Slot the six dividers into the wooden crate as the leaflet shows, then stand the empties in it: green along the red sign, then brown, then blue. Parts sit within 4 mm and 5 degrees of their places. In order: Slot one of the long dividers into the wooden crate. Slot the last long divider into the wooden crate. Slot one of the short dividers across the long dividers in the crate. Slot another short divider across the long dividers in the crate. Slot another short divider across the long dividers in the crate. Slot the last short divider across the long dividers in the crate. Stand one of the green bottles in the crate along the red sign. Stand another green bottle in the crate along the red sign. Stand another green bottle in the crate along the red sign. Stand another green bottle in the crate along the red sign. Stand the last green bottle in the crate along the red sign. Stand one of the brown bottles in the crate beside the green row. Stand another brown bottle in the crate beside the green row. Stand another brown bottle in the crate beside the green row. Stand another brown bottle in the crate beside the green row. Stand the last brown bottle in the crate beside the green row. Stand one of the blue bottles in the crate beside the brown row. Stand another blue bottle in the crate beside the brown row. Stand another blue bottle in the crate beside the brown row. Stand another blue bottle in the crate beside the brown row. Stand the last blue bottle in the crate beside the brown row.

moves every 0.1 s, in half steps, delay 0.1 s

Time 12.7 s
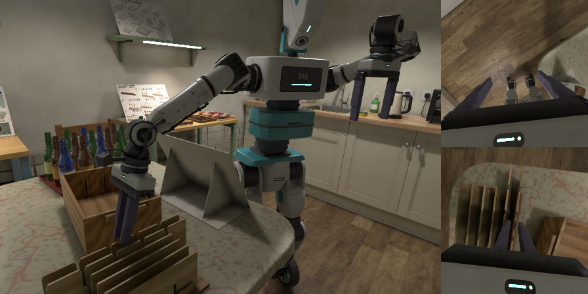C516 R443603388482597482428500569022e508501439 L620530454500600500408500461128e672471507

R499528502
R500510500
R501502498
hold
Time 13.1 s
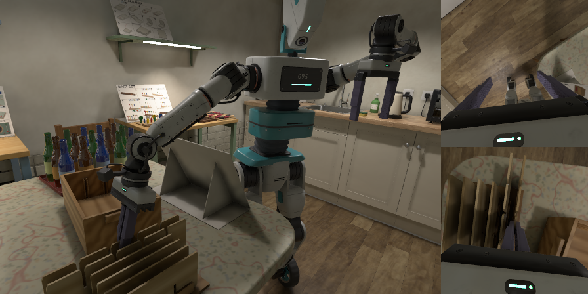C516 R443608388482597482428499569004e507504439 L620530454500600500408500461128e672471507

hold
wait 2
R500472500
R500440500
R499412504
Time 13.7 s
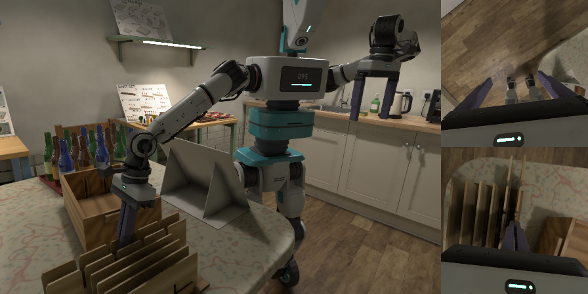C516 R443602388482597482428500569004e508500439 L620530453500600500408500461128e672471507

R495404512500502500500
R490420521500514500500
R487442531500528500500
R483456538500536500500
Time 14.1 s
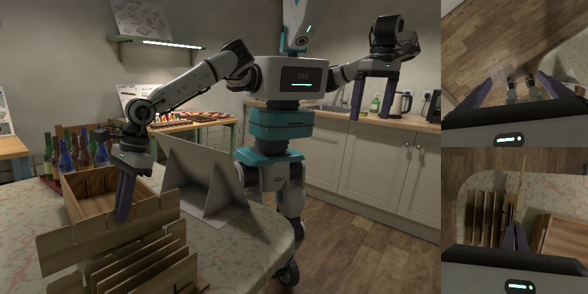C516 R441584393480597483435500576004e512488440 L620530454500600500408500461128e672471507

R480460544500536500500
R481462547502536501500
R479466548503536500500
R479470548500536500500
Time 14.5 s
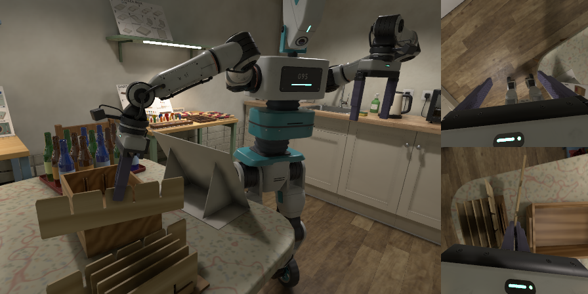C516 R437576403476597489459500591004e515484441 L620530454500600500408500461128e672471507

R480476551500536500500
R478480553500536500500e500490503
R478486555500536500500e496494502
R476492558501536498500e494500500
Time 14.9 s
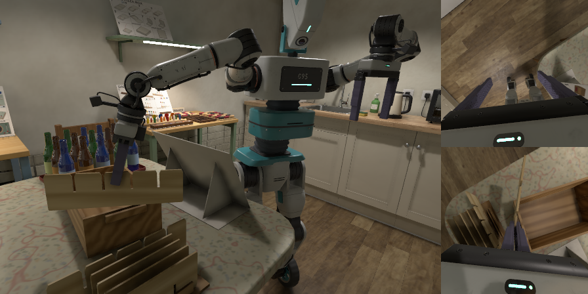C516 R432572414475597496486501599004e516482441 L620530454500600500408500461128e672471507

R475496560503536500500e490504499
R476500561502536501500
R477500560500536500500
R479498558500536500500
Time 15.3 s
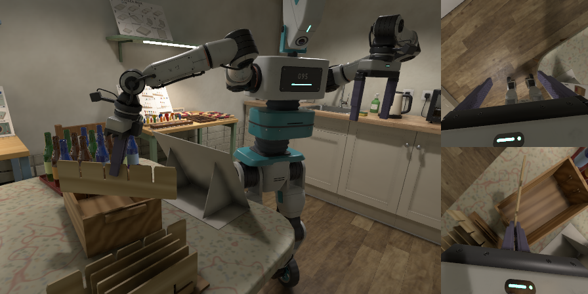C516 R426571429475597504518500598004e513482441 L620530454500600500408500461128e672471507

R476498561502536501500
R476500561502536501500
R477500560500536500500
R477498560500536500500
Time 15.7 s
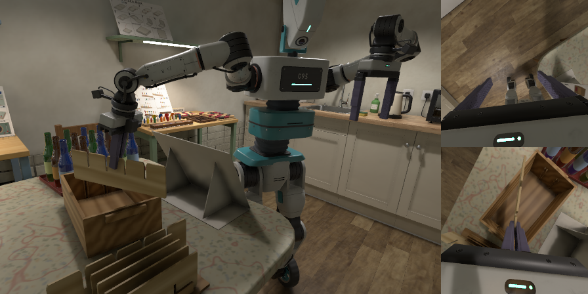C516 R421571442477597511544500590004e509485441 L620530453500600500408500461128e672471507

R477498560500536500500
R477500560500536500500
R479500558500536500500
R481500555502534501500
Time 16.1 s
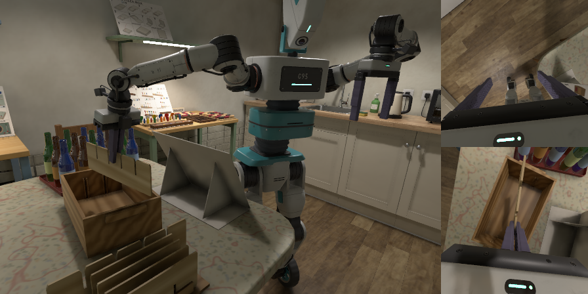C516 R416571454480597516565501576004e502487442 L620530453500600500408500461128e672471507

R484500549503530500500
R487500536501524498500
R490502523500516500500
R494504513
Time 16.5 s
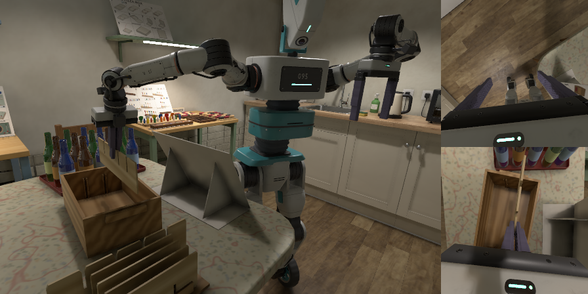C516 R413571462484597520578500563004e497489443 L620530454500600500408500461128e672471507

R496504507500502500500
R499502504
hold
hold
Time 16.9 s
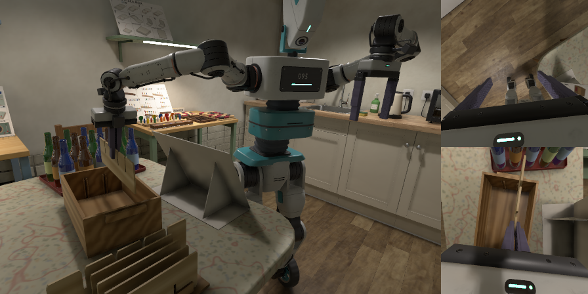C516 R413572464484597520578500562004e496489443 L620530454500600500408500461128e672471507

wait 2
R500518500
R500534500
R500538500
R498534499497500500500
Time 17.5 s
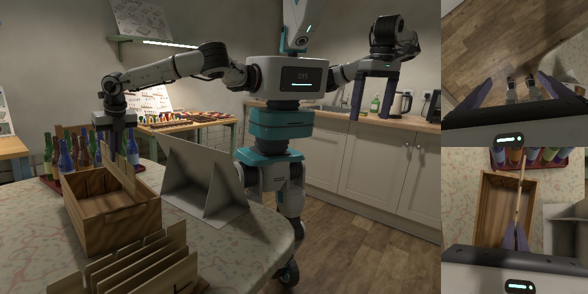C516 R413577463484597521578500562004e495491443 L620530453500600500408500461128e672471507

R500530500
R500528500500500500500
R500524500
R500518500
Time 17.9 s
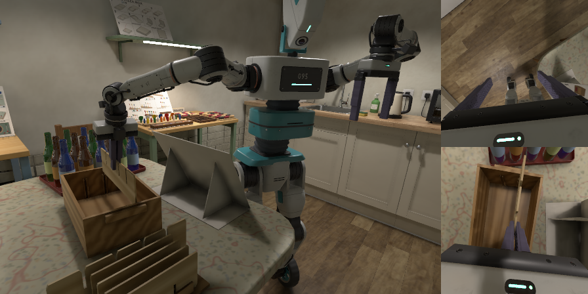C516 R413584463484597520578500562004e494494443 L620530454500600500408500461128e672471507

R500514500
R500514500
hold
R500502500
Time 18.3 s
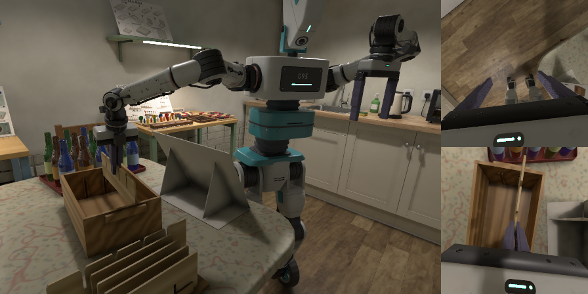C516 R413587463484597520578500562004e493495443 L620530454500600500408500461128e672471507

hold
hold
hold
R500520500
R500544500
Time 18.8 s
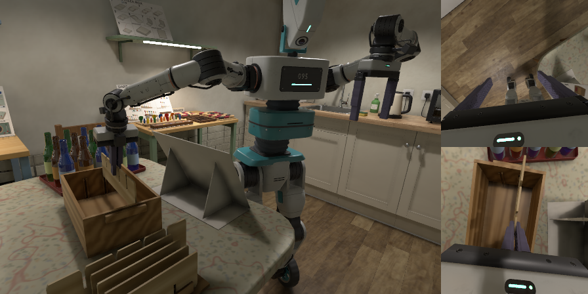C516 R413589463484597520578500562004e493496443 L620530454500600500408500461128e672471507

R500560500
R500564500
R501558498
R500548500
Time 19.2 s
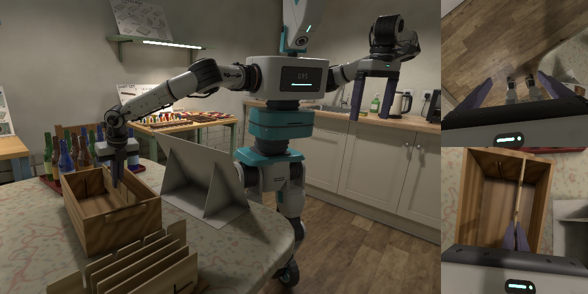C516 R412604463484597520578500562004e490503444 L620530454500600500408500461128e672471507

R500534500
R500522500500500500518
R501512498
hold
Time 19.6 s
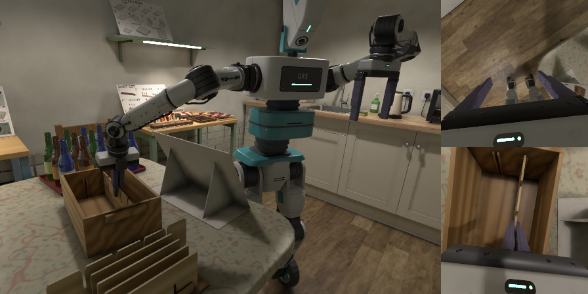C516 R413608463484597520578500562022e489506444 L620530454500600500408500461128e672471507

R500500500
hold
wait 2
R500470500
R501438498
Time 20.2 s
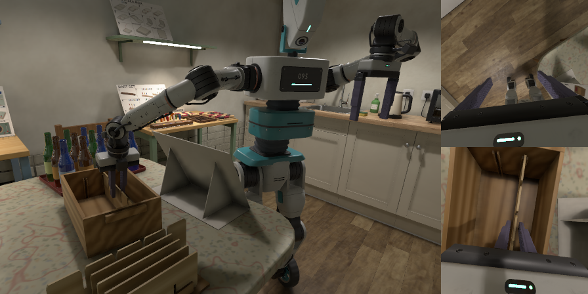C516 R412606463484597520578500562022e489505444 L620530453500600500408500461128e672471507

R505424488500494500500
R511428475500488500500
R517454462500478500500
R521480452500466500500
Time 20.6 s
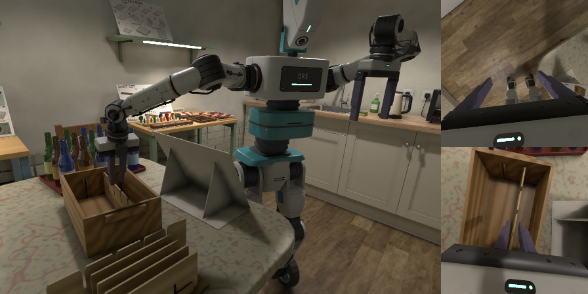C516 R415591458482597518572500569022e496496442 L620530454500600500408500461128e672471507

R523496443500462500500
R524500439500462500500e532486493
R525500437500462500500e531484495
R528500437500464500500e528488495
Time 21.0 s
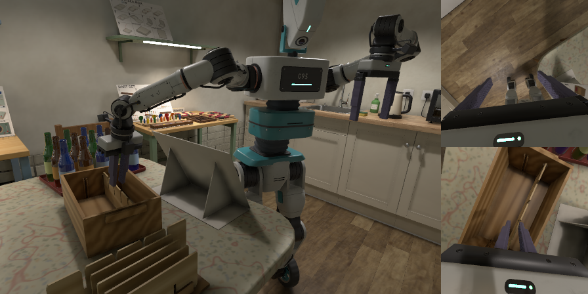C516 R419591447478597513552500585022e503493440 L620530453500600500408500461128e672471507

R527500439500464500500e527490497
R527502439500462500500e525488498
R525500437500462500500
R525500437500462500500
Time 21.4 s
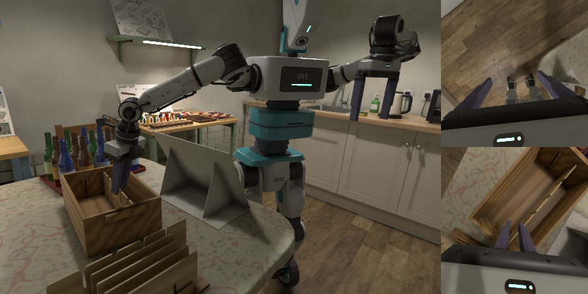C516 R426591433475597506526500597022e509491440 L620530454500600500408500461128e672471507

R528500437500462500500
R527500439500464500500
R528502437500464500500
R527502439500462500500
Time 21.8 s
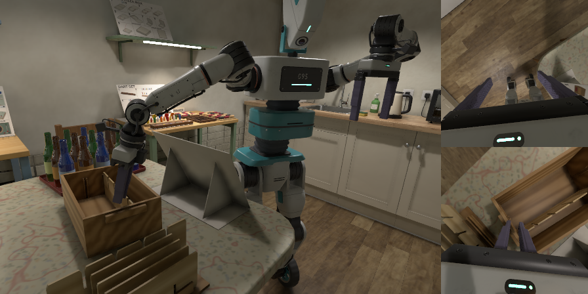C516 R432591420474597500497500600022e513490439 L620530454500600500408500461128e672471507

R527502439498462499500
R528504437498462499500
R527506439499462502500
R528508437499462502500
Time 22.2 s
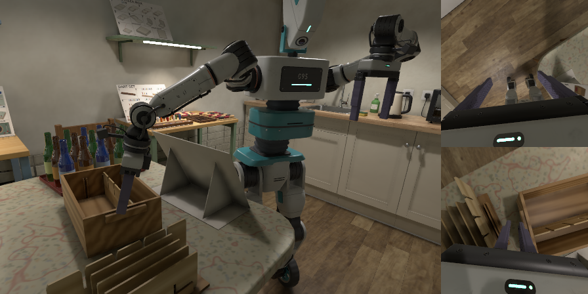C516 R438592406476597492468500595022e514490439 L620530454500600500408500461128e672471507

R530508438500464500500
R528510440498464499500
R527510441498464499500
R524508444500466500500
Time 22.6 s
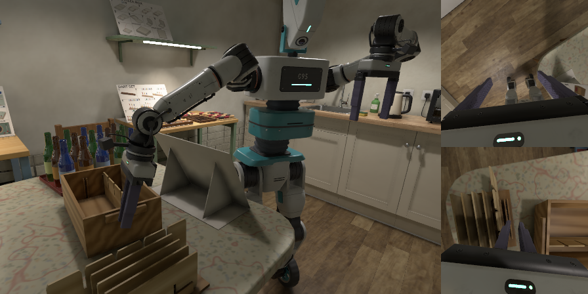C516 R444594392479597485443500582022e513493439 L620530454500600500408500461128e672471507

R520508456500472500500
R513508469498478499500
R509506481498488499500
R505504491
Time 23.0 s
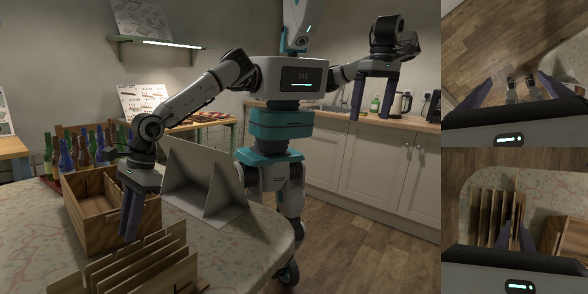C516 R448595383482597482428500569022e511496439 L620530454500600500408500461128e672471507

R504502495
hold
hold
R499500502500498500500
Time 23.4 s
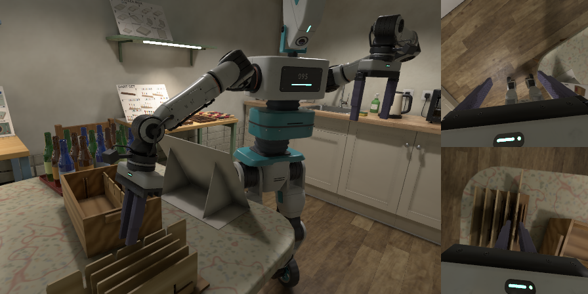C516 R449596383482597481428500569022e511496439 L620530454500600500408500461128e672471507

hold
hold
hold
R500526500
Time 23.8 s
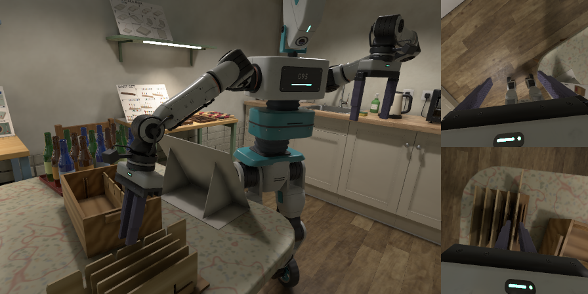C516 R449596383483597481427500568022e511496439 L620530454500600500408500461128e672471507

R499550502
R497558500
R498548499499500502478
R500528500
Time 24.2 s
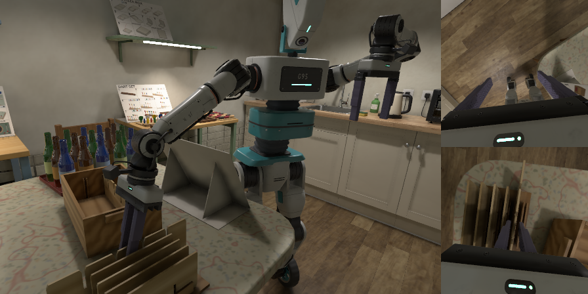C516 R448607383482597481427500568022e509504439 L620530453500600500408500461128e672471507

R500510500
hold
hold
hold
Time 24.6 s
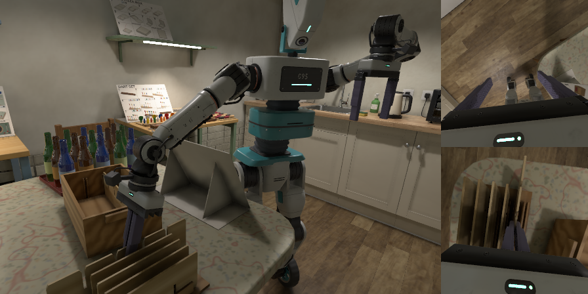C516 R448608383482596481427500568004e509505439 L620530454500600500408500461128e672471507

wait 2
R500472500
R500440500
R499412504
R492404512500502500500
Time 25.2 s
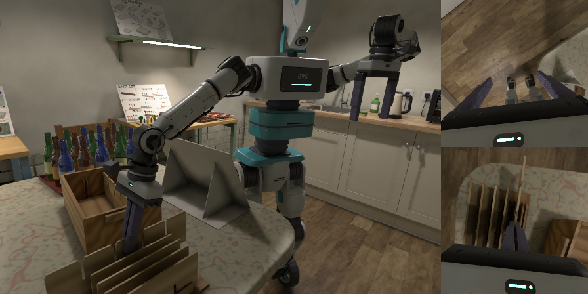C516 R448597383482596481427500568004e511496439 L620530453500600500408500461128e672471507

R484422521501514498500e506444508
R477446530501528498500
R469460539500536500500
R466464545502538501500
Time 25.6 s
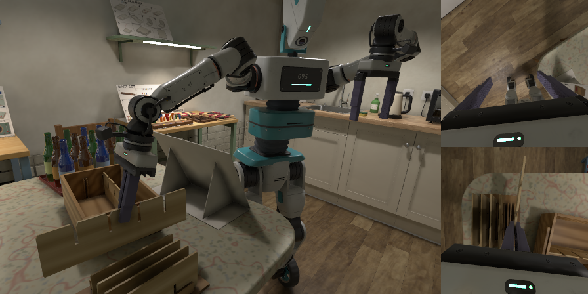C516 R443583390480597484440501580004e513487440 L620530453500600500408500461128e672471507

R468466546502536501500
R466466545500536500500
R465470546500536500500
R465474549502536501500
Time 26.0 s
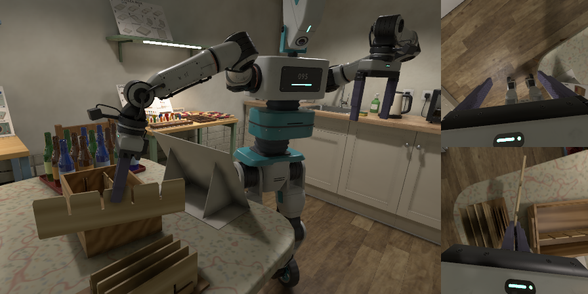C516 R436576400476597490465501594004e513484441 L620530454500600500408500461128e672471507

R465478549502536501500
R464482551500536500500
R463488552500536500500
R463492552500536500500
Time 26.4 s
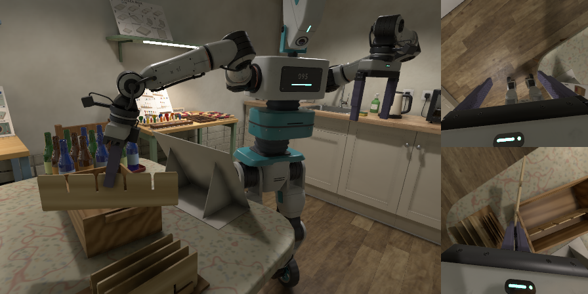C516 R428572411474597498493501600004e511484441 L620530454500600500408500461128e672471507

R463496552500536500500
R461498554500534500500
R461500554502536501500
R463500555502536501500
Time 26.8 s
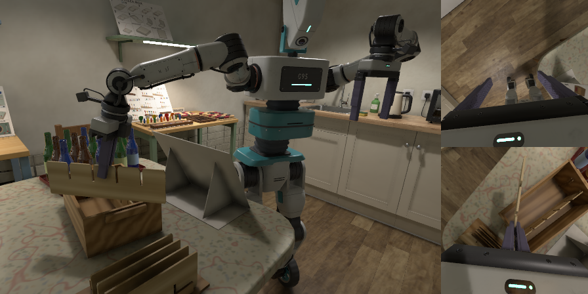C516 R418571424475597506524500597004e506486441 L620530454500600500408500461128e672471507

R463500555500536500500
R464500554500536500500
R463498552500534500500
R463498552500534500500
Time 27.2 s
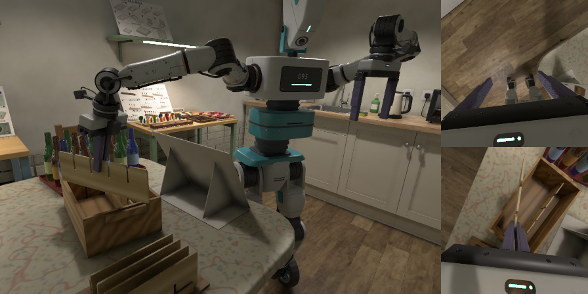C516 R410571436477597512549500587004e498489442 L620530453500600500408500461128e672471507

R463500555500536500500
R464500554500536500500
R467500551502534501500
R468500546502532501500
